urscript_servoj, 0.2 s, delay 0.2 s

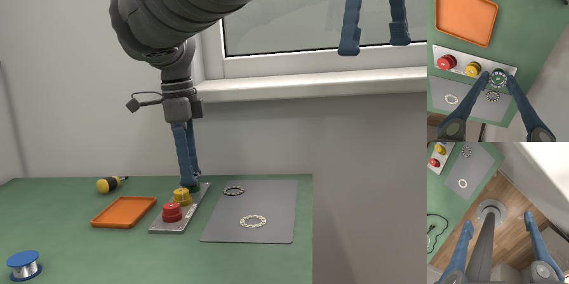R joints 94 37 -78 122 -123 126 -147, 400 -115 285, 0 0 -100, 17 -99 0, 124. L joints 78 6 -90 36 -123 98 -124, 682 104 44, -5 -1 -100, 83 -56 -4, 43. Camera -103 434 344, 86 -43 -27, -47 -88 -9
servoj([1.6454, 0.6481, -1.3540, 2.1328, -2.1507, 2.1933, -2.5722]) # right
rq_move(0) # right
servoj([1.3588, 0.1007, -1.5784, 0.6258, -2.1545, 1.7092, -2.1612]) # left
rq_move(166) # left

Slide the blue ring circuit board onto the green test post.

servoj([1.6451, 0.6479, -1.3546, 2.1310, -2.1508, 2.1928, -2.5736]) # right
servoj([1.3446, 0.0854, -1.5781, 0.5938, -2.1525, 1.6918, -2.1702]) # left
rq_move(186) # left
